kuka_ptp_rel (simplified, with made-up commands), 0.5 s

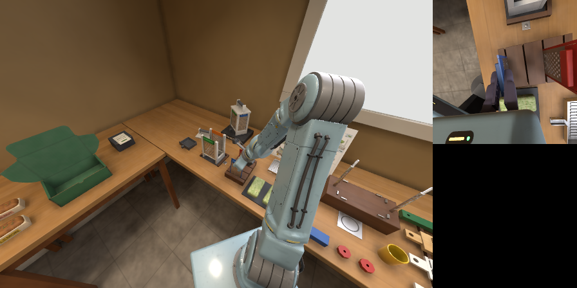R joints 41 24 19 133 56 25 54, 465 -93 138, 40 31 -86, 61 -79 0, 8. Torso joints 510. Base. Head -17 41. Camera 21 159 706, 72 -22 -66, -30 -95 0

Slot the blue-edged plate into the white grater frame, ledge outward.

PTP_REL {A1 -4.24, A2 -9.22, A3 -6.32, A4 -10.42, A5 -30.20, A6 25.85, A7 8.46}
GRIP(0.3)
